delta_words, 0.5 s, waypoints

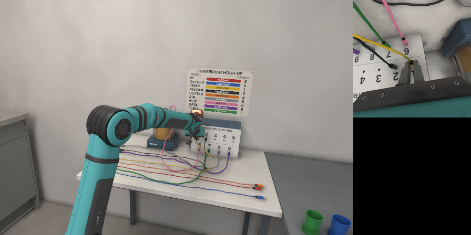R 146 527 1289, 22 67 71, -97 7 23, 10. Camera 652, 1 30 95, 100 -4 0

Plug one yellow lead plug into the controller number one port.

R right 5 away 18 tipaway 1 close 10
